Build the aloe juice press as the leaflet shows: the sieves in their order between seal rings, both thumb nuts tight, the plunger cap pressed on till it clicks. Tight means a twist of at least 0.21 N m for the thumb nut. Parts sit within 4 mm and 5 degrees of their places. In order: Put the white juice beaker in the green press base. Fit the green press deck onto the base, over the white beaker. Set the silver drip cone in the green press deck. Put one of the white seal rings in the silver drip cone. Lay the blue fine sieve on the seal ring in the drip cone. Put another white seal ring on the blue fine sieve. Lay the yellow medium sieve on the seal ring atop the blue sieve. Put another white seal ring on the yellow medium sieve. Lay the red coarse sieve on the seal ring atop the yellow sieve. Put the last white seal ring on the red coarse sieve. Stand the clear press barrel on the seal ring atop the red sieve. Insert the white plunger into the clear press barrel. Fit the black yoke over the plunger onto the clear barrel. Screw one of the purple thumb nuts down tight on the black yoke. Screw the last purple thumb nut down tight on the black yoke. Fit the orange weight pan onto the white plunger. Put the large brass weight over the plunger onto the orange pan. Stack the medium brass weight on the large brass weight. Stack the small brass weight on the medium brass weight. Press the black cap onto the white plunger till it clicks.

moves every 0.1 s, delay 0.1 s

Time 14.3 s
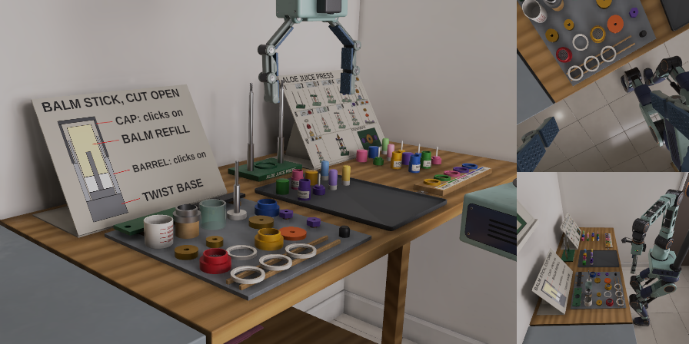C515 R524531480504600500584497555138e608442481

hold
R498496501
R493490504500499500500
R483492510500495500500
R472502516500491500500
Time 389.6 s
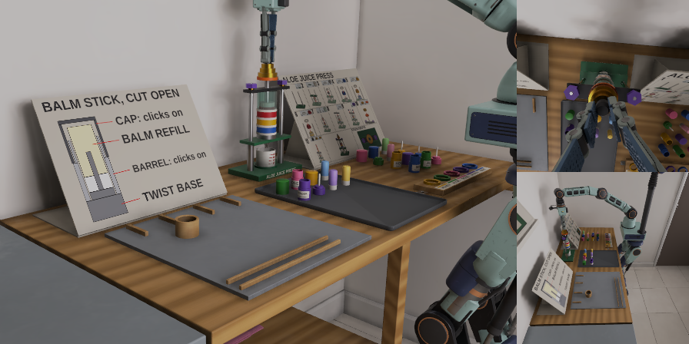C515 R511527660500600500539500592020e593463628

hold
hold
R500498500500500500514
R500498500500500500509
hold
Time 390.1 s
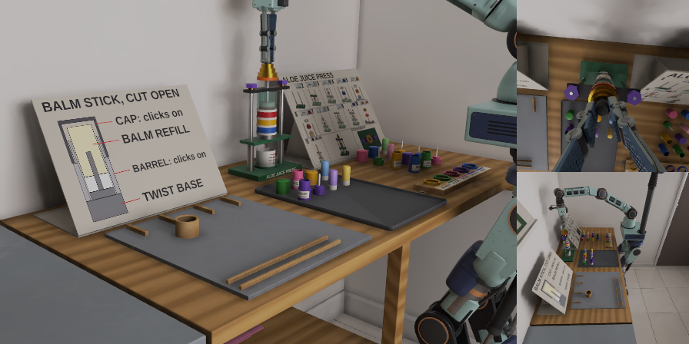C515 R510526660500600500539500592022e592463628

hold
R501495500
R501485500
R502479499500500500540
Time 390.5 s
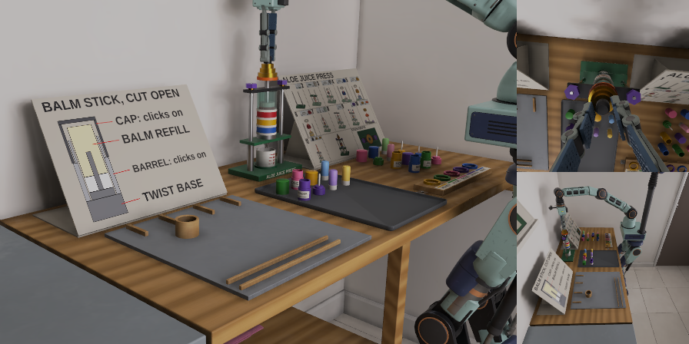C515 R511525660500600500539500592030e592464628

R504480498500500500540
R511483495500500500540
R522488490500500500540
R531491485500500500540e538456497
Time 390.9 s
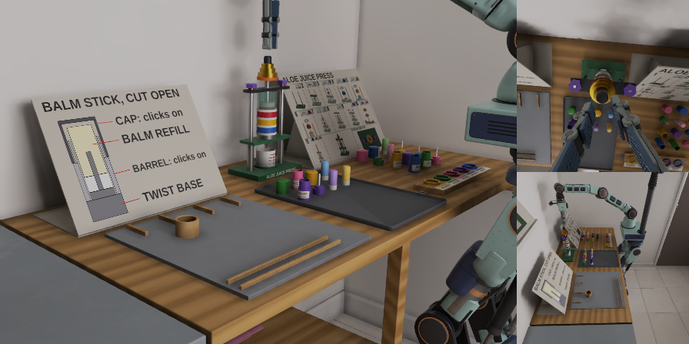C515 R513517659500600500539500592030e594460627

R539493482500500500540e544455493
R542496481500500500540
R540498482499500499535
R533500485
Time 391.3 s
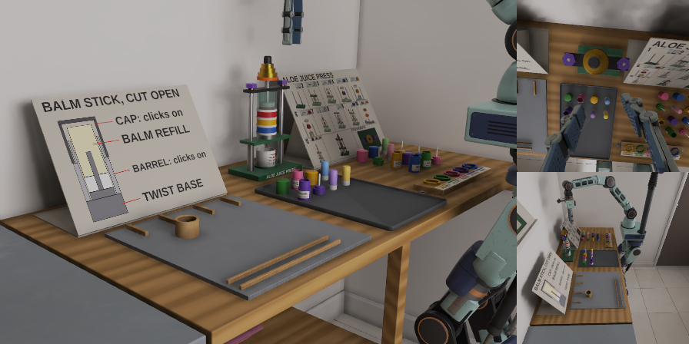C515 R529514652499600501539500592069e613440623

R522501490
R514500493
hold
R502501499
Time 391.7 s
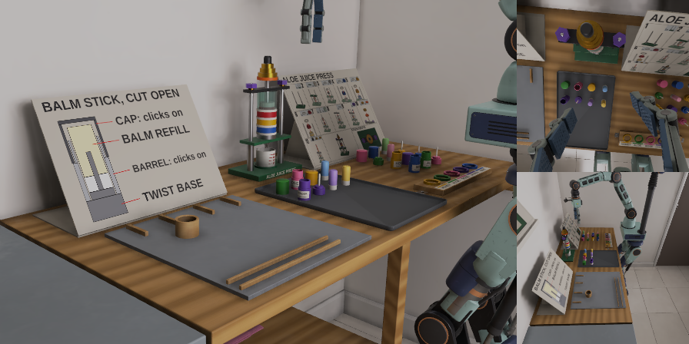C515 R540514647499600500539500592090e623433618

hold
R500500500
hold
hold
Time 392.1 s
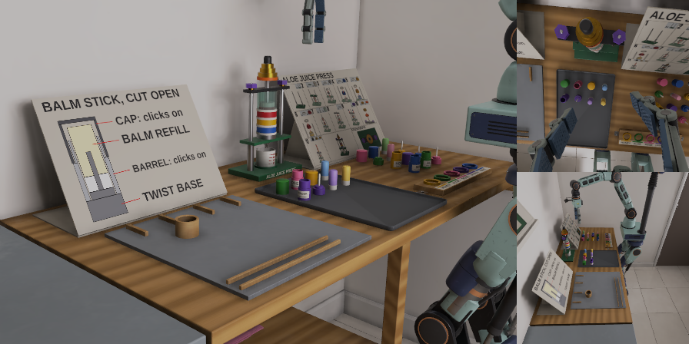C515 R540514647500600499539501592090e623433618

hold
hold
hold
hold
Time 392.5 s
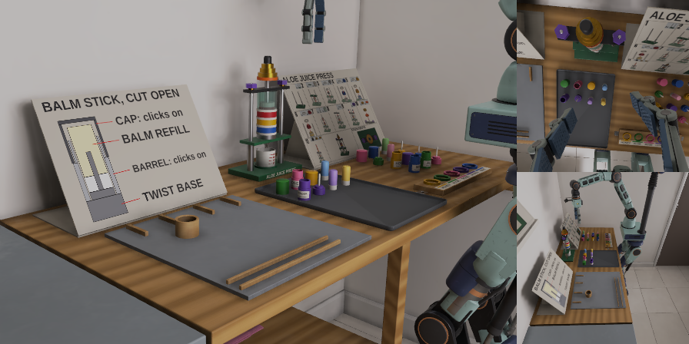C515 R540514647500600499539501592090e623433618

hold
hold
hold
hold
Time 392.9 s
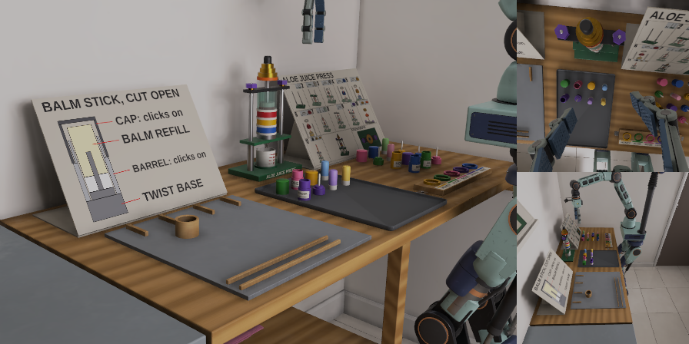C515 R540514647500600499539501592090e623433619

done
